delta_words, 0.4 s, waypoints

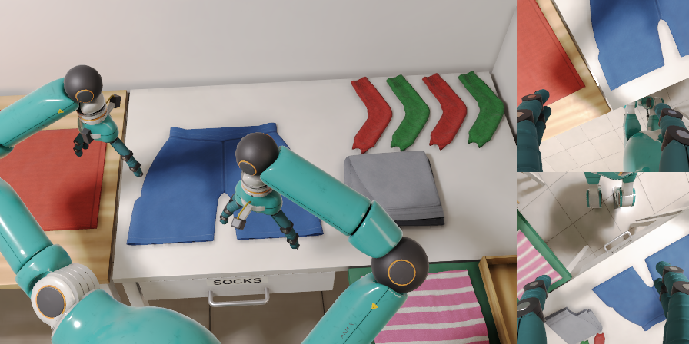R -21 1083 669, 0 100 0, -89 0 45, 126, tips 0 -75 146, 12 74 147, -12 74 147. L -352 1121 875, 0 100 0, 89 0 -45, 126, tips 0 75 145, 12 -74 147, -12 -74 147. Base. Camera 1377, -2 80 60, 100 2 0

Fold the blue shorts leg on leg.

R right 0 L right 0 B512511493
